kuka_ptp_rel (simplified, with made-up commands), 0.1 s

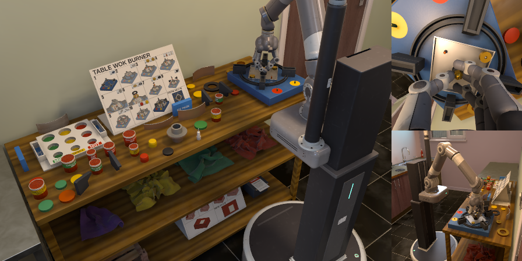R joints 15 27 -3 103 -14 59 -93, 575 -157 95, 0 1 -100, 53 85 0, 15, tips 0 -17 174, 30 1 173, 0 22 178, -30 2 173. Torso joints 742. Base. Camera -756 1002 1010, 70 -39 -60, -51 -86 -4

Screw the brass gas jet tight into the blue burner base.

PTP_REL {A1 -1.75, A2 0.12, A3 -2.30, A4 0.00, A5 1.45, A6 0.08, A7 9.98}
GRIP(0.3)
SET_middle({middle_x 0.0, middle_y -1.1, middle_z -0.8})
